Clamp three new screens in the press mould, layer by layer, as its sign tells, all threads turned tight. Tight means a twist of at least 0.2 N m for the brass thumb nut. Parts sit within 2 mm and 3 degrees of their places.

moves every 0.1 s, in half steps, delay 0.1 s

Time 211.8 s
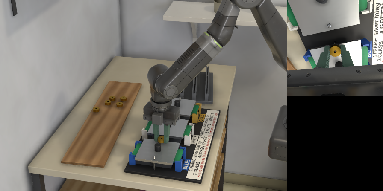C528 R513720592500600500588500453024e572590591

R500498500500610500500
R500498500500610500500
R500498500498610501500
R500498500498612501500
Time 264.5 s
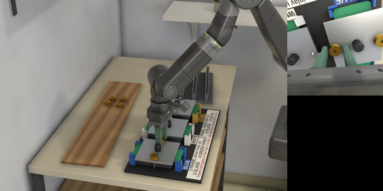C528 R512720592500600500467500405034e572590591

R492462522500484500500
R482462541500484500500
R470478567500480500500
R460496586500478500500
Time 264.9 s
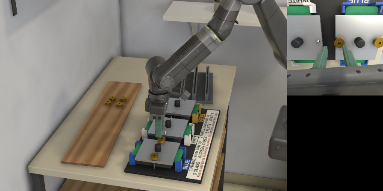C528 R510713597500600500484500401034e574587595

R456508597500478500500
R456508597501478502500
R456508597501478502500
R455506596500478500500
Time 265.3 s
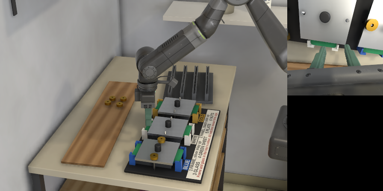C528 R501714616500600500501500400042e567592605

R455508596500478500500
R455508596501478502500
R456508597501478502500
R456508597501478502500
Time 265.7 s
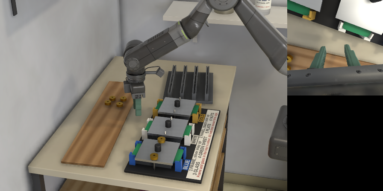C528 R490716637500600500518500402042e560600616

R455508596501478502500
R454506594501478502500
R457506592500478500500
R460506586500480500500
